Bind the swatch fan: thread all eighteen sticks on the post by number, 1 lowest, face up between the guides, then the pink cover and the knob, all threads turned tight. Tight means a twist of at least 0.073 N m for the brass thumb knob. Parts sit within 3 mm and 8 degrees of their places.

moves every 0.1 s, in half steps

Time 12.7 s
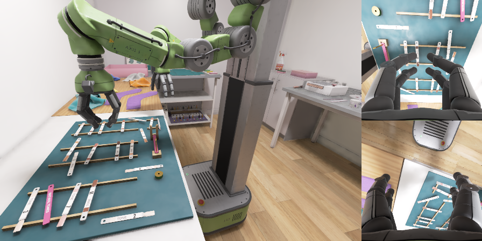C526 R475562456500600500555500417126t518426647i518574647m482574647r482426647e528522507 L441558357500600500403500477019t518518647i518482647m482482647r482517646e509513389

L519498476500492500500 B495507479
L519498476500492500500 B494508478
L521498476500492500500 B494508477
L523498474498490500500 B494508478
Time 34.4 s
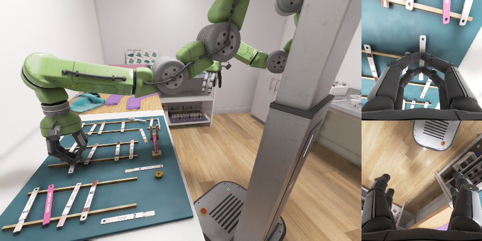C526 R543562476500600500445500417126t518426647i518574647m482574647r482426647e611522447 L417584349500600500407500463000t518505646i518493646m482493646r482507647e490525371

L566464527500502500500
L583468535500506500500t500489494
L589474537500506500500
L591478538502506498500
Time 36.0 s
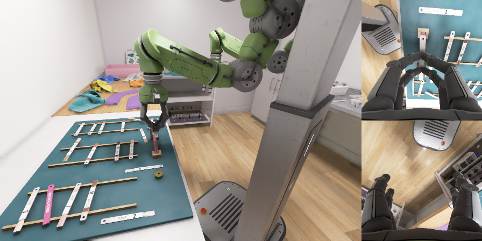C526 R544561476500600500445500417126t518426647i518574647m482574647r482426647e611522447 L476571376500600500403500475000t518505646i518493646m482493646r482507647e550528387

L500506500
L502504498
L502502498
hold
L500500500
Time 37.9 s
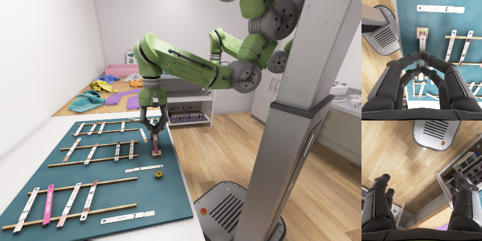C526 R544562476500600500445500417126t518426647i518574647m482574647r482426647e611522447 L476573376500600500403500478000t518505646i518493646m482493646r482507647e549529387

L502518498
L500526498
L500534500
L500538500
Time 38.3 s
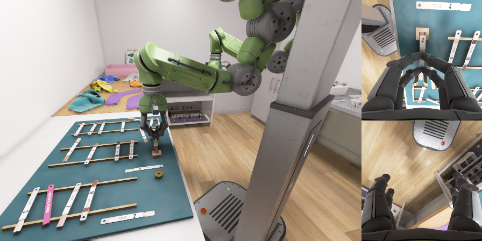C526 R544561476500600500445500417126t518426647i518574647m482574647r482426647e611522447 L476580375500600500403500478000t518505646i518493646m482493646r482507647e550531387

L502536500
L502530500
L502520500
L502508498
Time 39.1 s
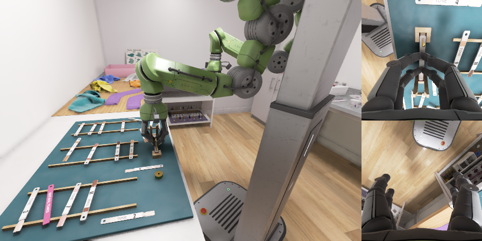C526 R544562476500600500445500417126t518426647i518574647m482574647r482426647e611522447 L476586376500600500403500478000t518505646i518493646m482493646r482507647e551533387

L500502498t500490495i500516492m500516492r500483492
Lt500497498i500508496m500508496r500491496
Lt500504500i500499499m500500499r500501499
L500500500t500506501i500496500m500496500r500504500
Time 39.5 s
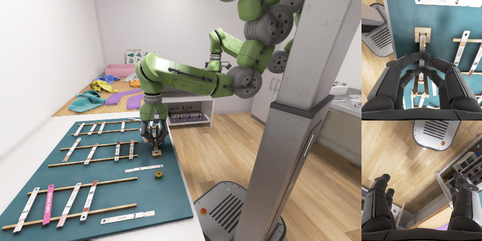C526 R544562476500600500445500417126t518426647i518574647m482574647r482426647e611522447 L476586375500600500403500478000t518507646i518493646m482492646r482508646e551533387

L500488500r500504500
L500468498m500496501r500504501
L501440492r500502500
L500424482
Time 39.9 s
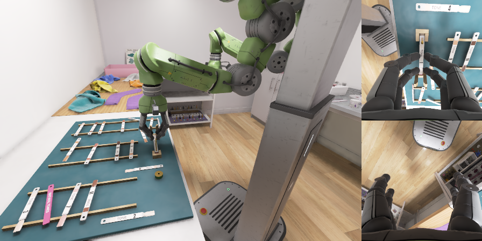C526 R544562476500600500445500417126t518426647i518574647m482574647r482426647e611522447 L476576374500600500403500478006t518511647i518489646m482489647r482511647e550531388

L497440451500502500500
L494468421500506500500m500501500
L492494407498526500500
L490512402498548500500
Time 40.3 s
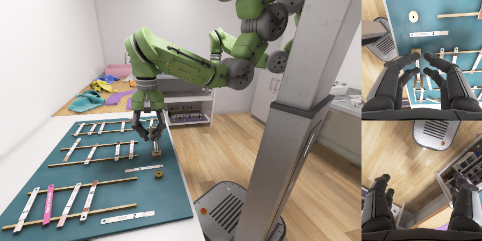C526 R544561476500600500445500417126t518426647i518574647m482574647r482426647e611522447 L474571358500600501400500491006t518511647i518489646m482489647r482512646e543527389

L490520400498568500500
L490522400498580500500
L490520400498584500500
L492520401498586502500
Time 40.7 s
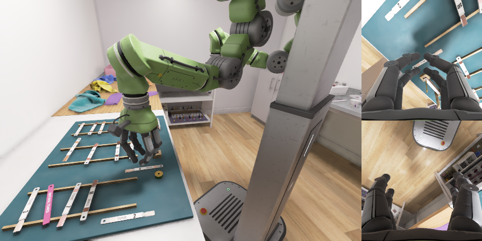C526 R544561476500600500445500417126t518426647i518574647m482574647r482426647e611522447 L472576336501600501412500548006t518511647i518489646m482489647r482512646e532525384

L492520399498586502500m500499500
L490520400498584502500
L490520404498580502500
L491522411498570502500
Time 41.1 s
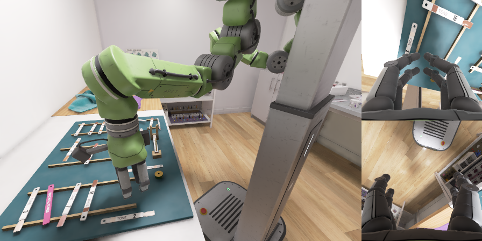C526 R544561476500600500445500417126t518426647i518574647m482574647r482426647e611522447 L471580315500600501455499589006t518511647i518489646m482489647r482512646e523523373

L495522429496546502500
L497522451496524502500
L497518476498510500500
L499514494
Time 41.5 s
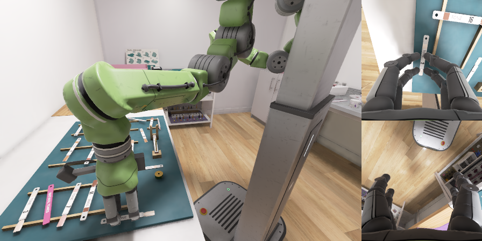C526 R544561476500600500445500417126t518426647i518574647m482574647r482426647e611522447 L470585306501600501471500596006t518511647i518489646m482488647r482512646e518523365

L500510502
L502506502
hold
hold
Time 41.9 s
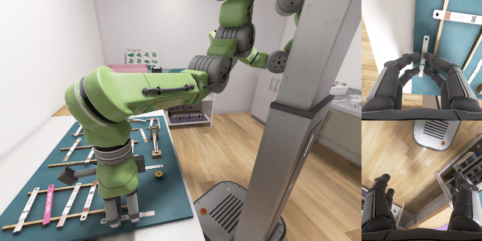C526 R544561476500600500445500417126t518426647i518574647m482574647r482426647e611522447 L470586306501600500471500596006t518511647i518489646m482488647r482512646e518523366

L502508502500508502500
L502516504500516502500
L502516504
L500514502500504500500
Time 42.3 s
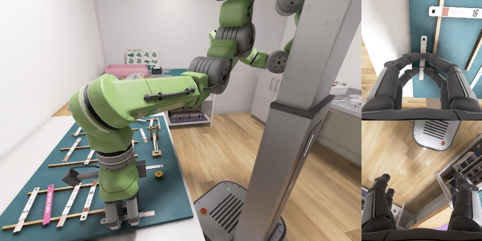C526 R544561476500600500445500417126t518426647i518574647m482574647r482426647e611522447 L470589306500600500478500597006t518511647i518489646m482488647r482512646e518524366

hold
hold
Lt500497500i500502500m500503500r500498500
Lt500495500i500504500m500505500r500496500
hold
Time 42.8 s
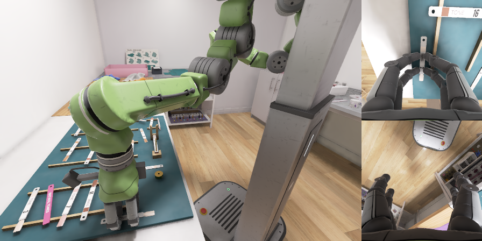C526 R544561476500600500445500417126t518426647i518574647m482574647r482426647e611522447 L470590306500600500478500598004t518510647i518490646m482490647r482510646e518524366

Lt500494499i500504500m500505500r500496500
Lt500495499i500504500m500504500r500496500
Lt500497499i500503499m500504499r500497499
L504504500t500493497i500510496m500510495r500490496
Lt500489494i500516492m500516491r500484492
Lt500487493i500517490m500518490r500482490
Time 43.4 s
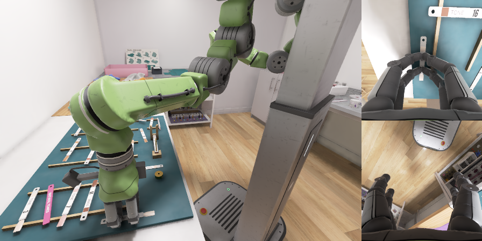C526 R544562476500600500445500417126t518426647i518574647m482574647r482426647e611522447 L470589306500600500478500598000t518506647i518494646m482493647r482508647e518524366

L502502500i500517491
L502494500
L504480502r500482491
L503456508
L504440519
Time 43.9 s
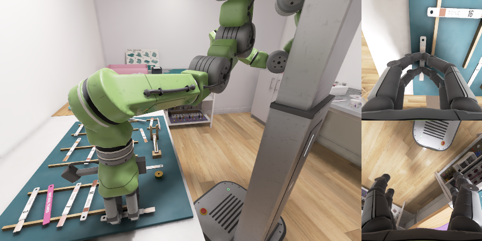C526 R544561476500600500445500417126t518426647i518574647m482574647r482426647e611522447 L470585307500600500478500598000t518506646i518494646m482494647r482508647e519523367

L506442543
L509456565
L510472579
L509482585
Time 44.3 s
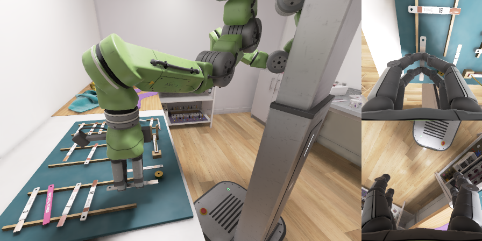C526 R544562476500600500445500417126t518426647i518574647m482574647r482426647e611522447 L471575319500600500478500598000t518506646i518494646m482494647r482508647e524521375

L509488585502494500500
L509490585502484500500
L509490585502454498500
L509488585502424498500
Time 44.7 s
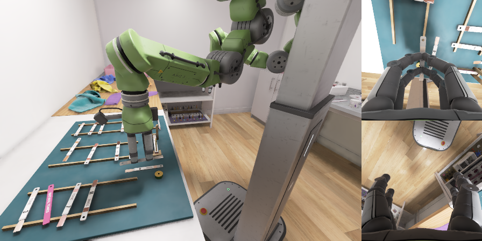C526 R544561476500600500445500417126t518426647i518574647m482574647r482426647e611522447 L473573338500600500462500592000t518506646i518494646m482494647r482508647e533521385

L509488585502406500500
L509490585502398500500
L509490585502394500500
L509490583502396500500
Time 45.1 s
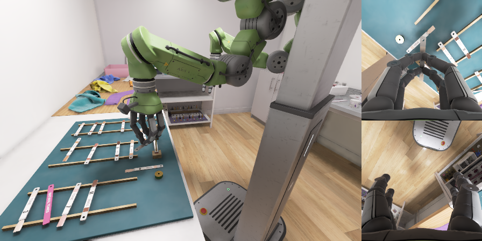C526 R544562476500600500445500417126t518426647i518574647m482574647r482426647e611522447 L474570357500600499409500542000t518506646i518494646m482494647r482508647e542524389

L510492579502400500500
L508494573502410500500
L506502559502440498500
L504508541502472498500
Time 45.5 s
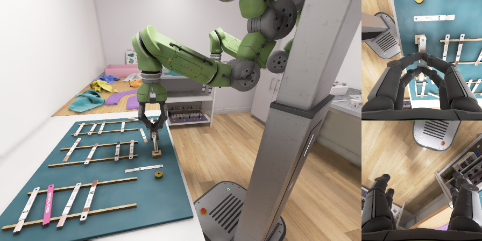C526 R544561476500600500445500417126t518426647i518574647m482574647r482426647e611522447 L476569372500600499402500481000t518506646i518494646m482494647r482508647e548528388

L502510520502490500500
L501508506
L500508500
L500506498
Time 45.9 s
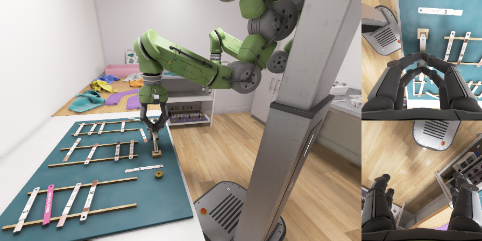C526 R544562476500600500445500417126t518426647i518574647m482574647r482426647e611522447 L476571375500600500403500477000t518506646i518494646m482494647r482508647e549529387

L502504498
hold
L500502500
hold
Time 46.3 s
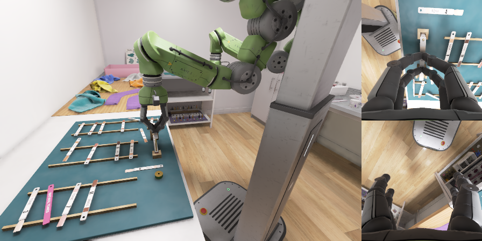C526 R544562476500600500445500417126t518426647i518574647m482574647r482426647e611522447 L476572375500600500403500477000t518506646i518494646m482494647r482508647e549529387

hold
hold
L500500498500502500500
L500502498
L502506500
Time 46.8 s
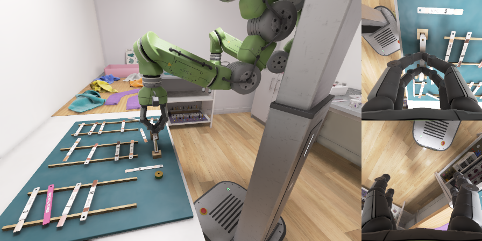C526 R544562476500600500445500417126t518426647i518574647m482574647r482426647e611522447 L476572375500600500403500478000t518506646i518494646m482494647r482508647e549530387

L502512500
L500518500
L500526500
L502532500
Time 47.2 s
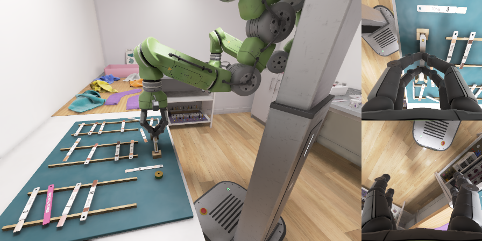C526 R544561476500600500445500417126t518426647i518574647m482574647r482426647e611522447 L476576375500600500403500478000t518506646i518494646m482494647r482508647e550531387

L502536498
L500534498
L500528500
L502518500
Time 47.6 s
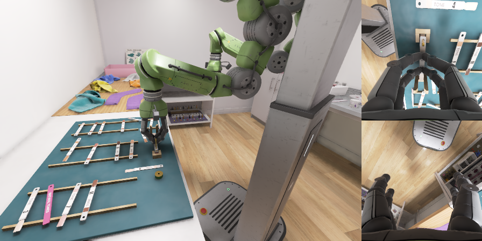C526 R544561476500600500445500417126t518426647i518574647m482574647r482426647e611522447 L476584375500600500403500478000t518506646i518494646m482494647r482508647e551534387

L502508500
hold
L500500500
hold
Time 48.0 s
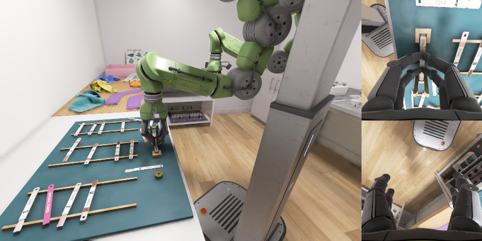C526 R544562476500600500445500417126t518426647i518574647m482574647r482426647e611522447 L476585375500600500403500478000t518506646i518494646m482494647r482508647e551534387

hold
Lt500488494i500517491m500517491
L502502498t500493496i500511494m500512494r500487494
Lt500501499i500501498m500502498r500497498
L502498500t500506500i500494500m500495500r500504500
L500490500t500507501m500493500r500505500
L498480498
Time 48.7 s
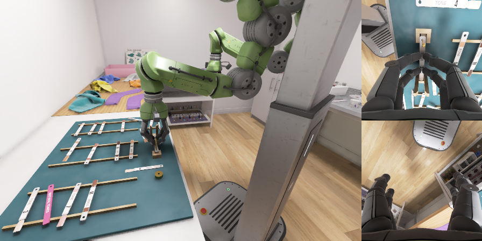C526 R544562476500600500445500417126t518426647i518574647m482574647r482426647e611522447 L476584375500600500403500478004t518510646i518490646m482491646r482510646e551534387

L495464493i500497501
L486454482500494500500m500499500r500501500
L467464466500478500500
L453480453500460500500
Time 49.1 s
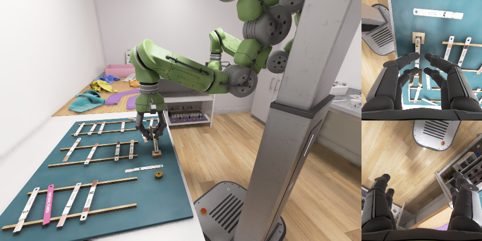C526 R544562476500600500445500417126t518426647i518574647m482574647r482426647e611522447 L472576371500600500404500471009t518513647i518487647m482487646r482513647e545532387

L443492446500438500500
L442502444500420500500
L444504444500408500500
L446504444500402500500
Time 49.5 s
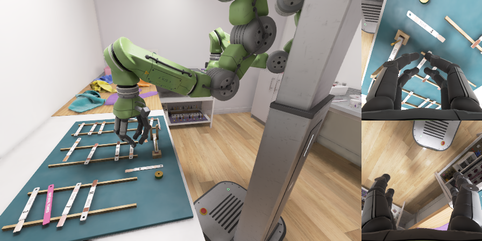C526 R544562476500600500445500417126t518426647i518574647m482574647r482426647e611522447 L460576359500600501436501424009t518513647i518487647m482487646r482513646e529535383

L446504444498400500500
L446504444498400500500
L446502444498400502500
L445502446500400502500
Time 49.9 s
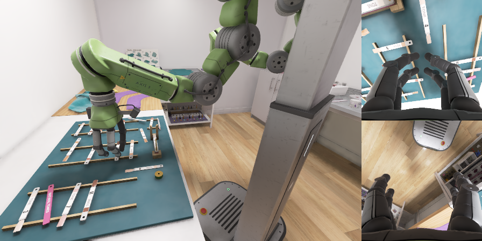C526 R544561476500600500445500417126t518426647i518574647m482574647r482426647e611522447 L447577347501600500506500400009t518513647i518487647m482487646r482513646e514536376

L445504446500400502500
L446502444498400502500
L446502444498400502500
L445502446500398502500
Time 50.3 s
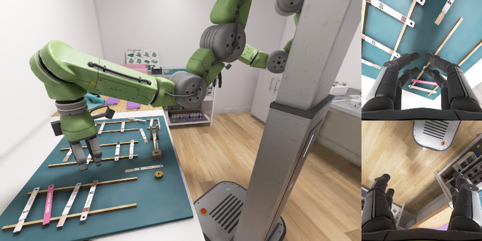C526 R544561476500600500445500417126t518426647i518574647m482574647r482426647e611522447 L435579334501600500573500431009t518513647i518487647m482487646r482513646e501535368

L447502446500398502500
L447502446500400502500
L445502446498406502500
L445504446498414502500
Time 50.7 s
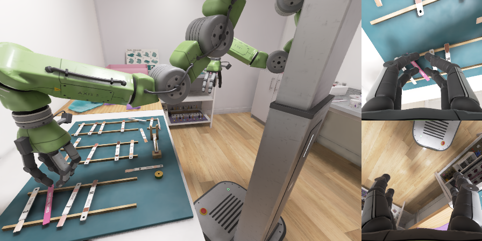C526 R544561476500600500445500417126t518426647i518574647m482574647r482426647e611522447 L423580322501600500600499499009t518513647i518487647m482487646r482513646e488528359

L449504448500434502500
L456506455500454502500
L467510466498474504500
L478512478
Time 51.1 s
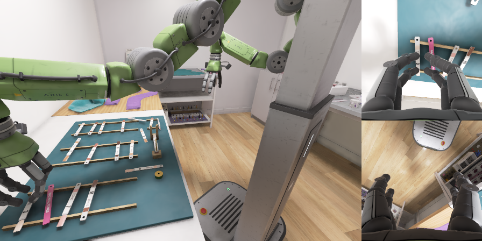C526 R543561476500600500445500417126t518426647i518574647m482574647r482426647e611522447 L413582312501600500593499536009t518513647i518487647m482487646r482513646e478518352

L491512489500498502500
L498510498
L502508502
L502506502
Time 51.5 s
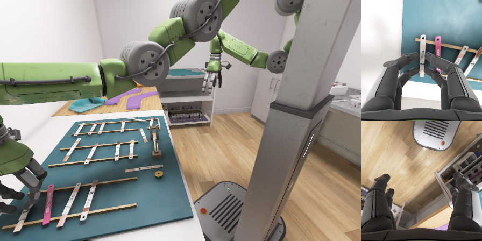C526 R544562476500600500445500417126t518426647i518574647m482574647r482426647e611522447 L411584311500600500593500537009t518513647i518487647m482487646r482513646e477515350

hold
hold
L504498500
hold
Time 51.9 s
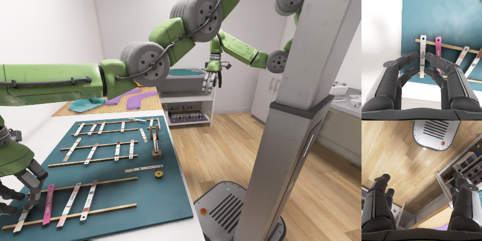C526 R544562476500600500445500417126t518426647i518574647m482574647r482426647e611522447 L411585311500600500593500537009t518513647i518487647m482487646r482513646e477515350

hold
L504504500
L504510500
L502512500
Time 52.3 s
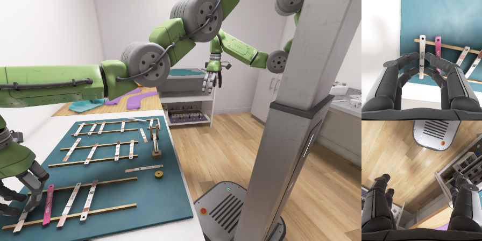C526 R544562476500600500445500417126t518426647i518574647m482574647r482426647e611522447 L411586311500600500593500537009t518513647i518487647m482487646r482513646e477515350

L502510500
hold
hold
hold
hold
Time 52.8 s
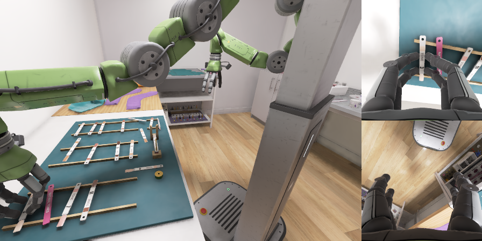C526 R544562476500600500445500417126t518426647i518574647m482574647r482426647e611522447 L411588311500600500593500537009t518513647i518487647m482487646r482513646e477515350

hold
hold
L504498502
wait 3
Lt500496499i500503500m500502500r500497500
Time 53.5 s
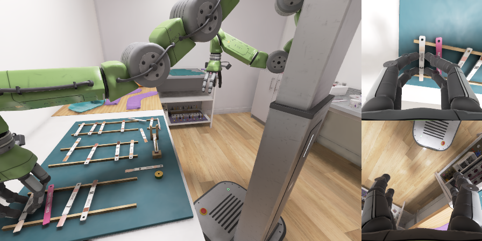C526 R544562476500600500445500417126t518426647i518574647m482574647r482426647e611522447 L411588311500600500593500537009t518513647i518487647m482487646r482513646e477516350

Lt500494499i500505500m500505500r500495500
Li500505500
Lt501500500i500501500m500505500r500495500
Lt500498499i500505498m500504498r500496498
Lt500494497i500510495m500508496r500491496
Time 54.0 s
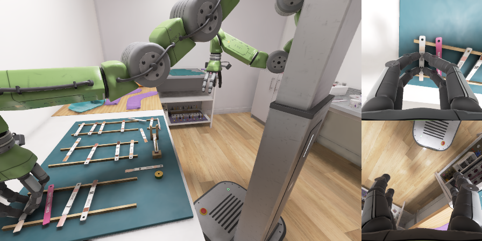C526 R544562476500600500445500417126t518426647i518574647m482574647r482426647e611522447 L411588311500600500593500537004t519509647i518490647m482490647r482509647e477516350

hold
Lt500495498i500508497m500507497r500492497
Lt500495498i500509496m500508496r500491496
Li500510496m500510496r500490496
Lt500494497i500512495m500511495r500488495
L502498500t500493497i500513494m500512494r500487494
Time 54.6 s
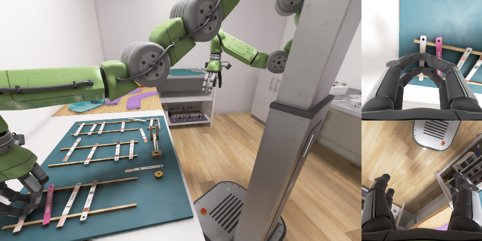C526 R544562476500600500445500417126t518426647i518574647m482574647r482426647e611522447 L411588311500600500593500537000t519506645i518493646m482492646r482508646e477515350

L504490500t500492496i500514493m500514493r500486493
L506482503t500491496i500515493m500515493r500484493
L516474516500502502500t500490495i500516491m500516492r500483491
L533470530500508500500
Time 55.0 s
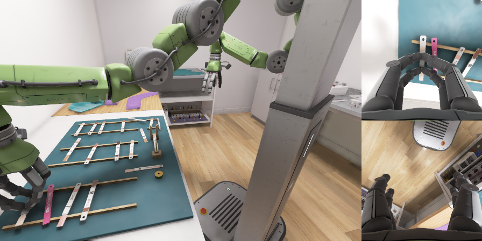C526 R543562476500600500445500417126t518426647i518574647m482574647r482426647e611522447 L414584313500600500593500536000t519506645i518493646m482493646r482508646e479518352

L546474543500522500500i500516492r500483491
L553478550500538500500
L557484554500562498500
L557486554500580498500
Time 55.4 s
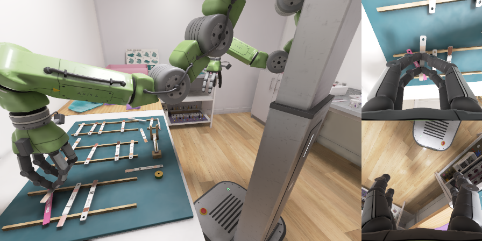C526 R544562476500600500445500417126t518426647i518574647m482574647r482426647e611522447 L425579324499600500600501500000t519506645i518493646m482493646r482508646e490529360

L557488554500592498500
L557488554500600498500
L556488556500602498500
L556486556500602498500
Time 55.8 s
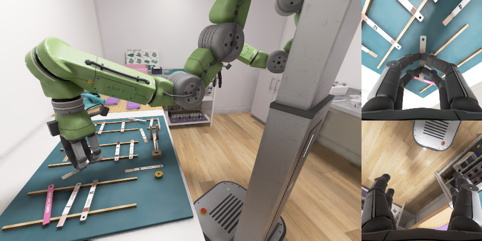C526 R544562476500600500445500417126t518426647i518574647m482574647r482426647e611522447 L436577336499600500575500433000t519506645i518493646m482493646r482508646e501535368

L557486554500602498500
L557488554500602498500
L557488554500602498500
L557488554500602498500
